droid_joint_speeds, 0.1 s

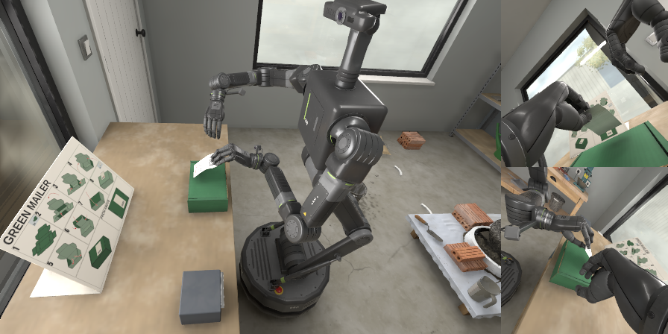R joints 48 61 -48 110 106 -62 -47, 396 -181 975, 3 20 -98, 15 97 21, 21, tips 15 29 125, 21 65 126, 4 64 125, -12 65 122, -28 67 109. L joints 18 10 -74 106 96 78 -97, 409 -32 963, 93 5 -37, -37 -2 -93, 0, tips 16 -40 124, 22 -51 126, 4 -52 125, -12 -46 121, -28 -49 109. Torso joints 333. Base. Camera 405 765 1624, -13 -74 -66, -99 10 9

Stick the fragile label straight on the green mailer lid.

[0.24, -0.50, -0.14, -0.28, -0.30, -0.08, 0.24, 0.88, 0.000, 0.020, 0.000, 0.000, -0.020, 0.000, 0.000, -0.020, 0.000, 0.000, -0.030, 0.000, 0.000, -0.020, 0.000, -0.06, -0.01, -0.05, -0.23, -0.13, 0.02, 0.25, 1.00, 0.000, 0.000, 0.000, 0.000, 0.000, 0.000, 0.000, 0.000, 0.000, 0.000, 0.000, 0.000, 0.000, 0.000, 0.000, 0.000, 0.000, 0.000, 0.00]
